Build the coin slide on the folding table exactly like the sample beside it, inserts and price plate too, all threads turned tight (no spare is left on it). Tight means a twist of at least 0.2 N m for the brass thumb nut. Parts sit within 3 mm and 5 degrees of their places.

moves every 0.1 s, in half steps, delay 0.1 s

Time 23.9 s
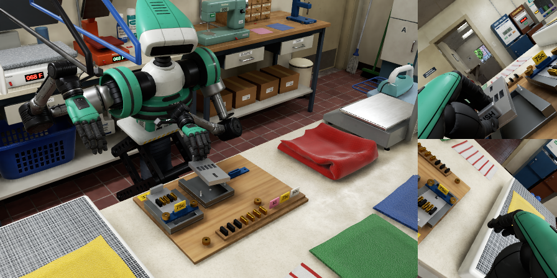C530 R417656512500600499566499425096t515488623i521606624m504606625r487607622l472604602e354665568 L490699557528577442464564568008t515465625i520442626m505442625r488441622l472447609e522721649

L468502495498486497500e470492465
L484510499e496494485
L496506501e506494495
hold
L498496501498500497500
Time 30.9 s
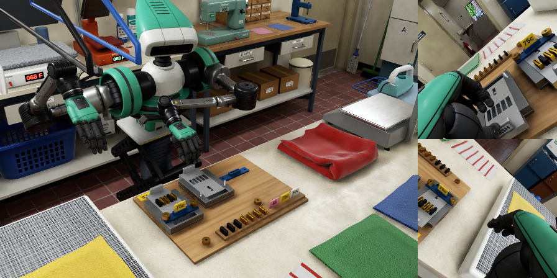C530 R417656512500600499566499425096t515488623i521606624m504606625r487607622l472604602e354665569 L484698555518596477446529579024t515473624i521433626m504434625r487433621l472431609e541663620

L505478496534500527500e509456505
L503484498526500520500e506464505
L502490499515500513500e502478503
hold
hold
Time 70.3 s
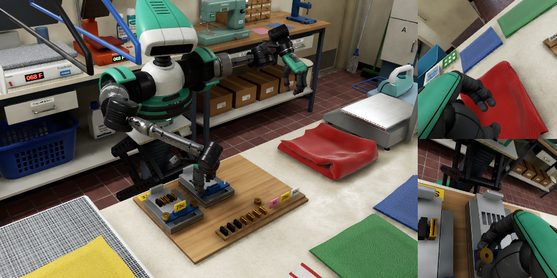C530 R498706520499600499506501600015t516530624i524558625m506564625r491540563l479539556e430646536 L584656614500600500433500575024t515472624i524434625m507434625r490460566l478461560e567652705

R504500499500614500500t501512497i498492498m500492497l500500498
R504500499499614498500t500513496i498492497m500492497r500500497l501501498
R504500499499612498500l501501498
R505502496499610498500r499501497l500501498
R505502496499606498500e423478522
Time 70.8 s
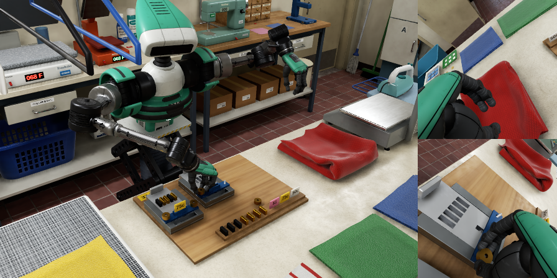C530 R499706521499600500586501550015t516530624i524558625m506562625r490540559l479541553e403646535 L584656614500600500433500575024t515472624i524434625m507434625r490460566l478461560e567652705

R505502496499600498500
R504502495499590498500t499514496r500501499l500501499
R504502495498582501500
R502502493498578501500e495474509
R501502494498580501500t498515496i499494498m500494498r500501499l500500499e498498501
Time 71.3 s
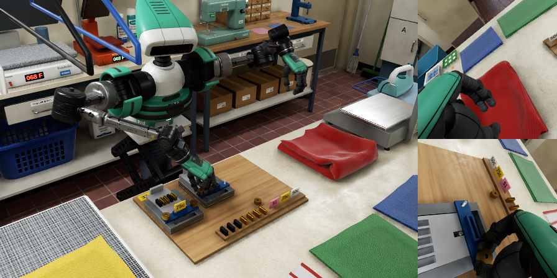C530 R499706521500600501597501475015t516529624i523557625m506562625r490541557l478542551e394638539 L584656614500600500433500575024t515472624i524434625m507434625r490460566l478461560e567652705

R499502493497582500500e505518494
R498502491497590502500e526518488
R498502491497602502500e553496487
R498502491498612501500e577478488
R497502490498614501500e593468493
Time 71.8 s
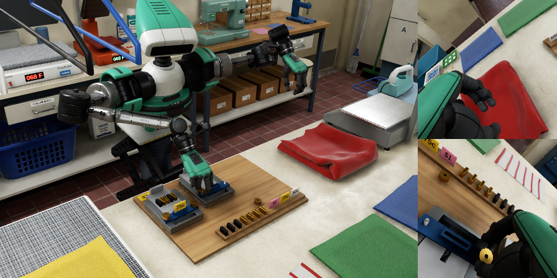C530 R500706520501600501548501412015t515529624i524557625m507562625r490542556l478542551e403639537 L585656614500600500433500575024t515472624i524434625m507434625r490460566l478461560e567652705

R495502491500614503500e604472497
R494502492498614504500e610486501
R492502493498614504500e609494506
R494502495498614504500e604496513
R492500496500614503500e592504514
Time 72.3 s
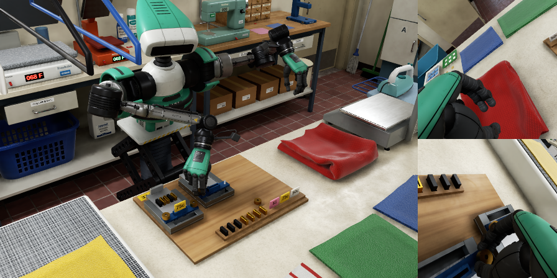C530 R500706519501600500453501412015t515529624i523556625m507561625r490542556l478542551e428635538 L585656614500600500433500575024t515472624i524434625m507434625r490460566l478461560e567652705

R493500498500614503500e578518513
R492502499501610504500e569518514
R493502501502602503500t501516495i499496499r500501499e561512516
R494500502501586502500e548502516
R496500501501564502500t501515496i499497499m499495498e528500513
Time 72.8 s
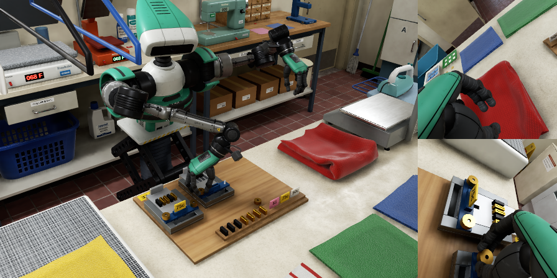C530 R499706519501600500401501483015t514529624i523556625m507562625r490543556l478542551e444638542 L585656614500600500433500575024t515472624i524434625m507434625r490460566l478461560e567652705

R496498501501538502500t500506499i500498499m500497499
R496498501501516502500t500499500i500500499m500499500r500499500
R497496502t500499500i500501500m500501500
R498496501t500499500i500502500m500502500
R498492501t500499500i500503501m500503500
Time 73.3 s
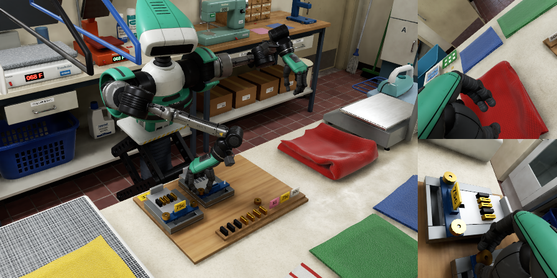C530 R498706519500600500400500500019t514526625i523557625m506563625r490542556l478542551e446638543 L584656613500600500433500575024t515472624i524434625m507434625r490460566l478461560e567652705

R498488501t500497500i500504500m500504500
R498488501500490500500
R500490500500474500500i500503500r500500501l500500501
R502492499500448500500t501501500i500506501m500501500r500499502l500500503e483478501
R502496499500426500500t501502500r500499505l500499503e470468501
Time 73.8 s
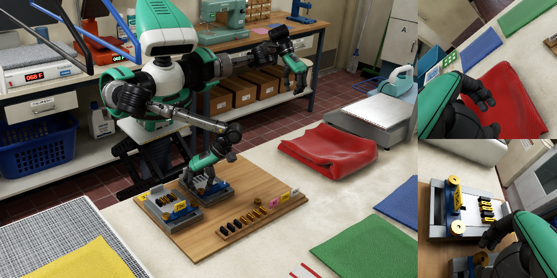C530 R498703519500600500402500482027t514523625i523563625m506567625r490542557l478542552e444635543 L585656613500600500433500575024t515472624i524434625m507434625r490460566l478461560e567652705

R502498499502408499500i500504500l501498505
R502500499500396497500i500502500r499501505l501499503
R502500499499388498500r500499505e428470492
R503500500500386500500r500499504l500500502
R501500502500388500500r500499503e406504484
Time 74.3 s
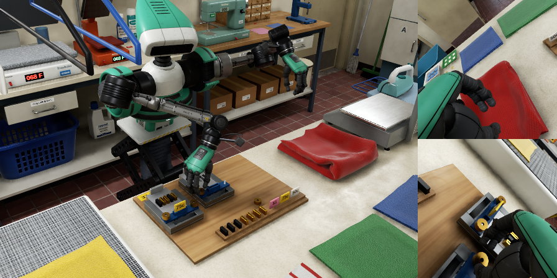C530 R499703519500600500454500411027t514525625i523567625m507568625r490540565l478540557e429628541 L584656614500600500433500575024t515472624i524434625m507434625r490460566l478461560e567652705

R501500502500388500500l500500502
R501500502502388499500t501501500
R502500503502388499500e390550489
R502500503502388499500l500499501
R500502503502388499500
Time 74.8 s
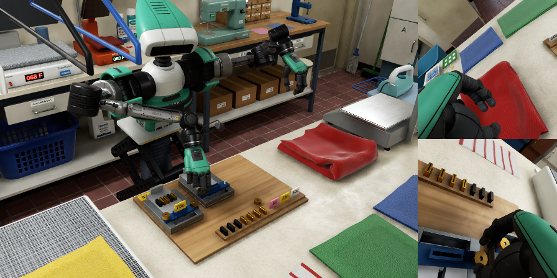C530 R500703519499600500541501409027t515526625i523567625m507568625r490540566l478540558e408634538 L584656614500600500433500575024t515472624i524434625m507434625r490460566l478461560e567652705

R498500501500394497500l501499501
R500500500500402497500e455526507
R500500500502408499500
R500498500502412499500
R497498500503412498500e507544489 Le498500501
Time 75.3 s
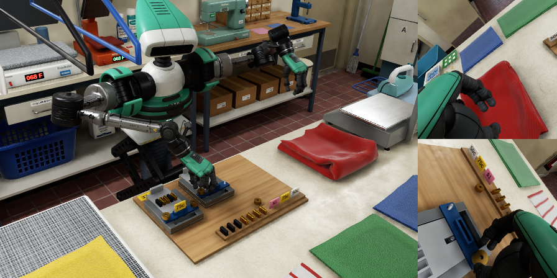C530 R500703520499600499598501481026t515526625i523567625m507568625r490540566l479539560e393644538 L584656614500600500433500575024t515472624i524434625m507434625r490460566l478461560e567652705

R497500500503406500500e523556484
R496502501503396500500
R498498501502388499500
R497500502502386499500
R498498501502386499500
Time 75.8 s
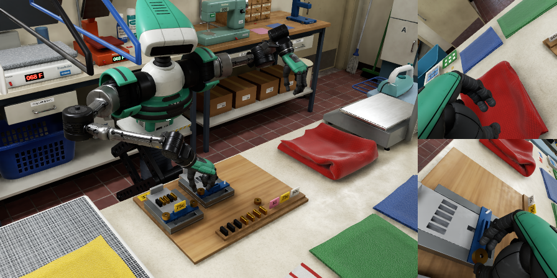C530 R499703520500600500582500558026t515526625i523567625m507568625r490540566l479539560e401653535 L584656613500600500433500575024t515472624i524434625m507434625r490460566l478461560e567651705

R497500500500386500500e612502494
R497500500500384500500
R496498498498384501500e614490513
R496500498498390501500
R498498497498398501500e586482522
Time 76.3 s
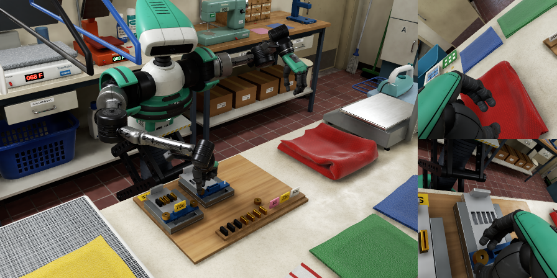C530 R498703520501600500486500599026t515526625i523567625m507568625r490540566l479539560e433654535 L585656614500600500433500575024t515472624i524434625m507434625r490460566l478461560e567651706

R499498498500406503500e576460527
R499496498497414502500e562444528
R498496497497430502500e545448526
R498498497498460501500
hold
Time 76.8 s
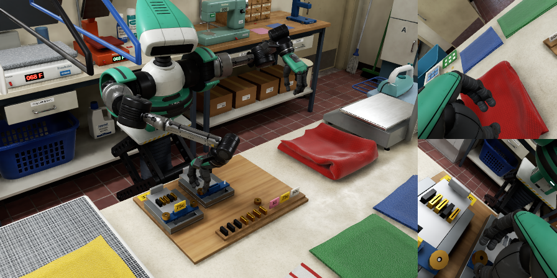C530 R498703520500600500429500570026t515526625i523567625m507568625r490540566l479539560e446644541 L585656614500600500433500575024t515472624i524434625m507434625r490460566l478461560e567652705

hold
hold
R500504500
R501508502t500503500i500497500m500497500
R501512502t500506500i500495500m500495500
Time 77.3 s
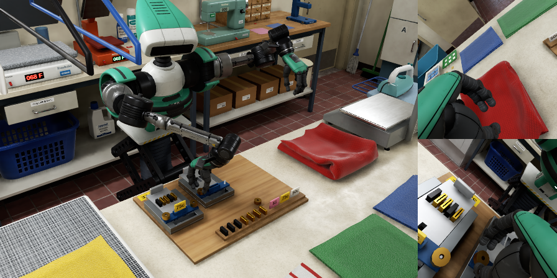C530 R498704520500600500429500570025t515527625i523567626m506567625r490540566l479539560e446645541 L584656614500600500433500575024t515472624i524434625m507434625r490460566l478461560e567652705

R502510499i500495500m500495500
Rt499500500i500495500m500495500
R500504500i500495500m500499500
R500504500500504500500i500494500
R500504500500512500500i500494500
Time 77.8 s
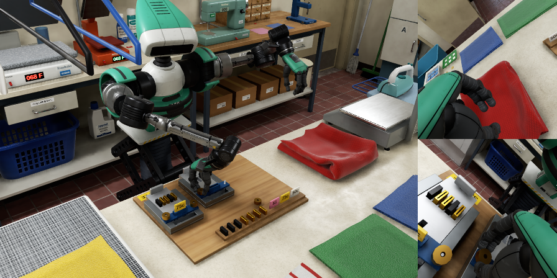C530 R498706520500600500429500571019t515528625i524559626m507564626r490540566l479539560e446646541 L584656614500600500433500575024t515472624i524434625m507434625r490460566l478461560e567652705

R500500500500530500500t501506499i500498499m500496499
R500500500499552498500t502512497i499497498m499493497r500501498l500501498e479500489
R501500502499578498500t502518495i498494497m499490496r500500497l500500497
R501500502500598500500i498493497r500500497l501500497e436496479
R501500502500610500500i498492497r500500497l501500498
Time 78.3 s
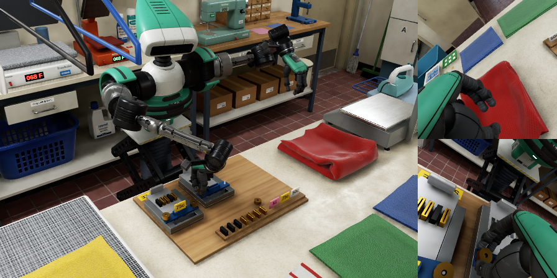C530 R498706520500600499474500597015t516530624i524558625m506563626r490540563l479539557e438646538 L584656614500600500433500575024t515472624i524434625m507434625r490460566l478461560e567651705

R501500502500614500500r500500497l501501498
R504500502500614500500r500500497l500500498e382514483
R503500500500612500500r500500497l500500498
R504500499499612498500
R504502499499612498500t499515495r500501497l500501498e397486511
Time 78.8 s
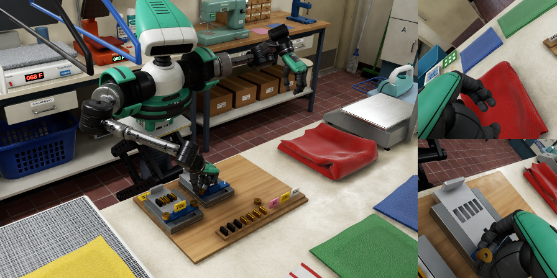C530 R499706520499600500567501574015t516530624i523558625m506563625r490540559l479540554e411647534 L584656614500600500433500575024t515472624i524434625m507434625r490460566l478461560e567651706

R504502499499610498500
R505502496500606500500
R505502496500596500500t498516495m500492497r500501499l500501499e452470520
R505502496500586500500
R502502496500580500500
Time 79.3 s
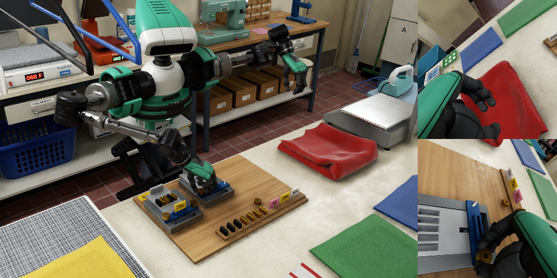C530 R499706520499600501600501496015t516529624i523557625m506562625r490541557l478541552e395641539 L584656614500600500433500575024t515472624i524434625m507434625r490460566l478461560e567652706

R501502494498578501500r499501499l500501499e495484506
R501502494498580501500e503506498
R499502493498584501500e513520490
R499502493498596501500
R498502491498608501500
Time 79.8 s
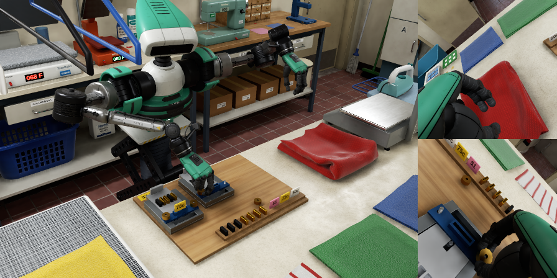C530 R500706520500600501573501431015t515529624i523557625m506562625r490542556l478542551e397640538 L584656614500600500433500575024t515472624i524434625m507434625r490460566l478461560e567651706

R498502491498614501500
R497502492498614501500
R497502492500614503500e604482497
R495500494500614503500e609488504
R494500495500614503500e601490510
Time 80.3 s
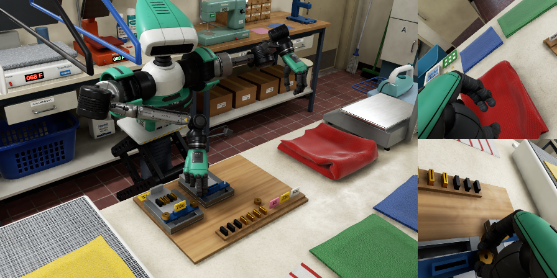C530 R500706520501600500483501402015t515528624i523557625m506561625r490542556l478542551e420636537 L585656614500600500433500575024t515472624i524434625m507434625r490460566l478461560e567651706

R495500496500614503500t499517495i500495498m500494498r500501500e598496515
R493500498500614503500
R493500498501612502500e574520513
R494500499501608502500e565512515
R496500501501598502500e555506518
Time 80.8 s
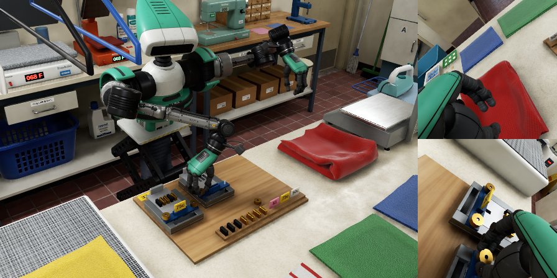C530 R499706519501600499409500459015t513529624i524556624m507562626r490543556l478542551e440638541 L585656614500600500433500575024t515472624i524434625m507434625r490460566l478461560e567651705

R496500501501578502500e541500516
R496500501503556500500t502512497i499498499m499494498
R497498502503530500500t501504500i500499500m500498500
Rt500499500i500501500m500501500
R498496501t500499500i500501500
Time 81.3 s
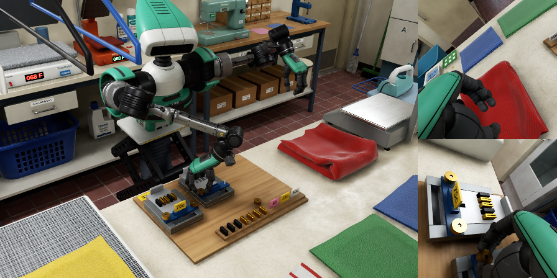C530 R499706519500600499400500500017t513527625i524556625m507563626r490543556l478542551e446639543 L585656613500600500433500575024t515472624i524434625m507434625r490460566l478461560e567651705

R498494501t500499500i500502500m500502500
R498490501t500499500i500503500m500503500
R498488501500496500500t500497499i500507500m500505499r500499502l500499501
R500490500500484500500t501497499i500508500m500503499l500499502e492486503
R500492500500464500500t502499500i500507501r500498506l501498505e491476505
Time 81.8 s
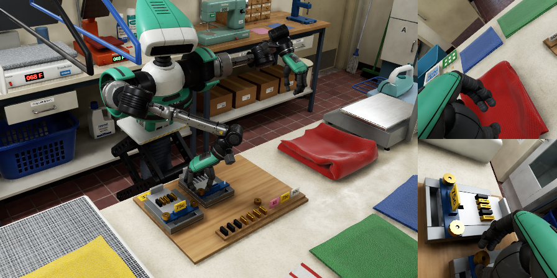C530 R498704519500600500400500496027t513524624i524563624m507568625r490542558l478541552e445637543 L584656613500600500433500575024t515472624i524434625m507434625r490460566l478461560e567651706

R502494499499440498500t502502500r500499504l501499503
R500498500502418499500l501499505
R502498499502402499500r500500502l500499504
R502500499500392500500l501499503e437468494
R502500499499388498500r500500502l500500502
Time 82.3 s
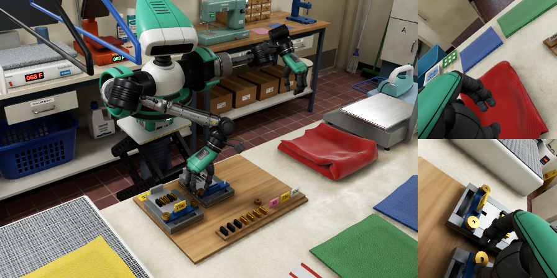C530 R499703519500600500428500430027t515525624i524567625m507568625r490541563l479539558e435630542 L585656614500600500433500575024t515472624i524434625m507434625r490460566l478461560e567651706

R503500500500388500500r500500502l500500501e411498483
R503500500500388500500r500500502
R503500500500388500500
R502500503502388499500
R501500504502386499500e391550494
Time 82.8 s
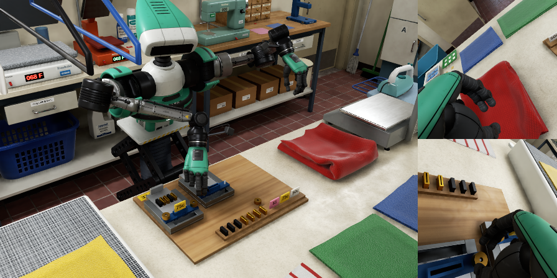C530 R500703519499600500520501402027t515525624i524567625m507568625r490541565l478539559e411633538 L584656613500600500433500575024t515472624i524434625m507434625r490460566l478461560e567651706

R501500504502386499500
R498500501500390497500
R500498500500398497500
R500500500502404499500e464522505
R501500502502410499500
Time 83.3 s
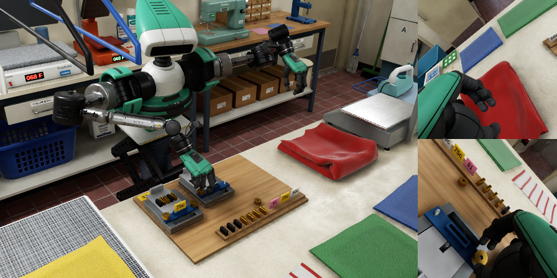C530 R500703520499600499591501458027t515525624i524567625m507568625r490541565l478539559e393643539 L584656614500600500433500575024t515472624i524434625m507434625r490460566l478461560e567651705

R500500500503412498500e499534493
R497500500503412500500
R494500499503402500500e532556483
R498496501502392499500
R497502502502386499500
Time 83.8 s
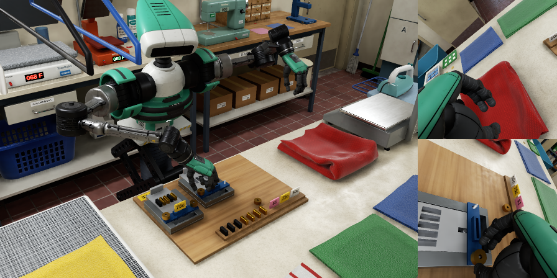C530 R499703520499600500592501539027t515525624i524567625m507568625r490541565l478539559e399653535 L584656613500600500433500575024t515472624i524434625m507434625r490460566l478461560e567652705

R498500501502386499500
R498498501502386499500e608502489
R497500500501386502500
R497498500500386500500e619488506
R497502500498386501500
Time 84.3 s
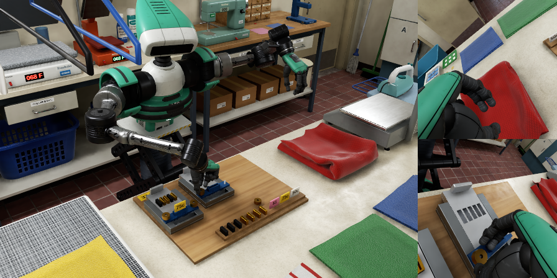C530 R499704520501600500517499598027t515525624i524567625m507568625r490541565l478539559e425654534 L584656613500600500433500575024t515472624i524434625m507434625r490460566l478461560e567651706

R498496497498392501500
R499500498500398503500e584480526
R499498498498408501500e566452527
R498496497497416502500e552444528
R496496495497444502500e534456521
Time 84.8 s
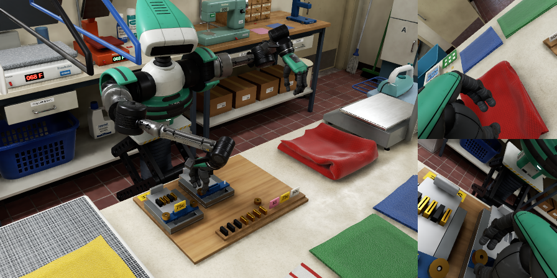C530 R498703520501600500437500577027t515525624i524567625m507568625r490541565l478539559e444647540 L585656613500600500433500575024t515472624i524434625m507434625r490460566l478461560e567651705

R499498498498474501500
R499500498
hold
hold
R500502500
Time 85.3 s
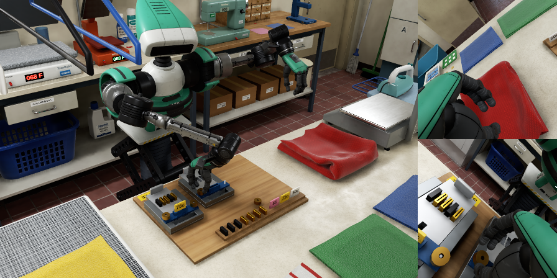C530 R498703520500600500428500570027t515525624i524567625m507568625r490541565l478539559e446644541 L584656613500600500433500575024t515472624i524434625m507434625r490460566l478461560e567652705

R500506500i500499500m500499500
R500510500t500504500i500495500m500495500
R500510500
R500508500t500504500i500495500m500495500
R500504500t500499500i500495500m499500500
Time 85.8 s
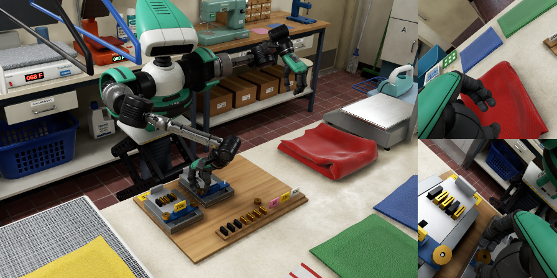C530 R498705520500600500428500570020t515528624i524562626m507564625r490541565l478539559e446645541 L584656613500600500433500575024t515472624i524434625m507434625r490460566l478461560e567651705

R500504500500504500500i500495500
R500502500500508500500i500494500
R500500500500524500500i500494500
R501500502500544500500t500504499i499498499m500498499
R501500502500572500500t501508499i498497498m500496499r500500498l501500498
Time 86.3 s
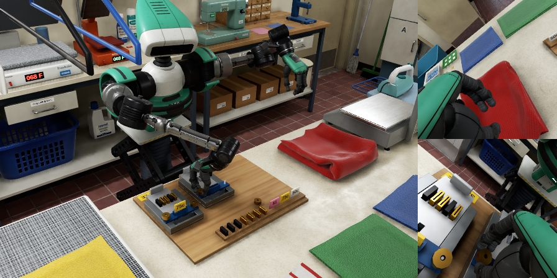C530 R498706520500600499441500581018t515527624i525557626m506564625r490541565l478539559e444647540 L584656614500600500433500575024t515472624i524434625m507434625r490460566l478461560e567652705

R501500502500594500500r500500497e444498480
R502500503500608500500t501507499i499496498m500496499r500500497l501500497
R502500503500612500500t500507498i499494498m500495498r500500497
R502500503499612498500t500509498m500494498r500500497l501500498
R504500502499612498500t500510497i498493498m500494498r500500497l501500498
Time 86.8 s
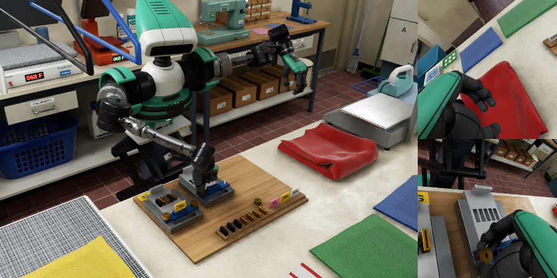C530 R498706520499600499527501596015t515530624i524557625m506564625r490541561l479539556e424646535 L584656614500600500433500575024t515472624i524434625m507434625r490460566l478461560e567651705

R506500501499612498500t500512496m500493497l500500498
R506500501502614499500t500513496i498493497r500501497l500500498e396488510 Le501500502
R506502498500610500500l500500498
R505502496499606498500t500515496i498493497m500492497r500501498l500501498e425488518
R506500495499598498500i498493498m500492498
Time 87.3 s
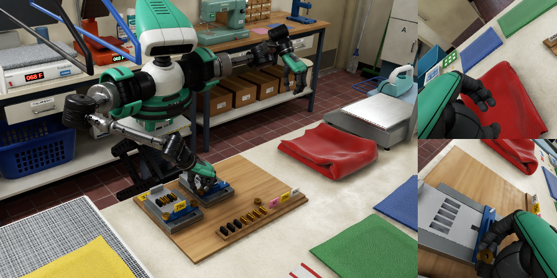C530 R499706521499600500595501532014t515530624i524556625m506563624r490541557l479540552e399643537 L584656614500600500433500575024t515472624i524434625m507434625r490460566l478461560e567651705

R505500494499590498500
R505502494498582501500i499494498r499501499l500501499
R502502493498578501500e495474509
R501502492497578502500e503496500
R498502491497578502500e509516493
